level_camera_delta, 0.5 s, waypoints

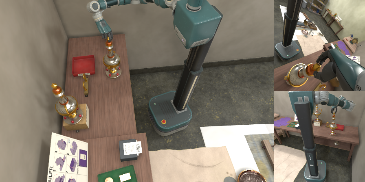R -201 1035 1064, 0 100 -1, 63 -1 -78, 29, tips 16 23 124, 23 67 125, 6 68 125, -10 41 66, -21 39 59. Base. Camera 2165, 0 86 52, 100 0 0

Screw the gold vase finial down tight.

R501500501501499500493t499502500i500494500m500493500r500500500l500500499 B500500500
